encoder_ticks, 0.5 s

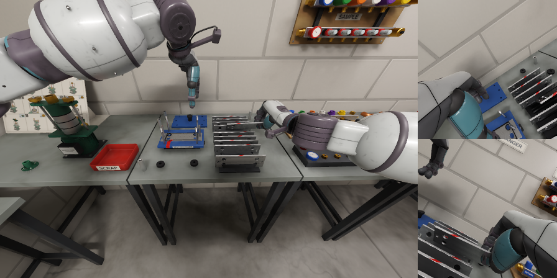R joints 123 68 -93 129 12 -56 89, 782 -232 922, 59 11 -80, 80 0 60, 0, tips 21 46 153, 30 65 155, 5 66 154. L joints 135 35 -78 103 70 -92 65, 786 44 1032, -6 0 -100, -100 1 6, 84, tips 21 -6 154, 30 -110 155, 6 -111 155. Torso joints 268. Base. Head -1 37. Camera 268 -2 1229, 79 -2 -61, -2 -100 0
3451,2825,994,3512,2189,1414,3058,0,21,46,153,30,65,155,5,66,154,3583,2444,1164,3221,2841,1006,2789,84,21,-6,154,30,-110,155,6,-111,155,268,0,0,2048,2032,2474

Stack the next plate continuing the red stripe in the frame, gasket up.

3462,2748,1024,3572,2100,1281,3102,0,23,59,148,29,56,151,6,62,152,3595,2354,1173,3021,3002,910,2698,84,22,-6,154,30,-110,155,6,-111,155,269,0,0,2048,2031,2474
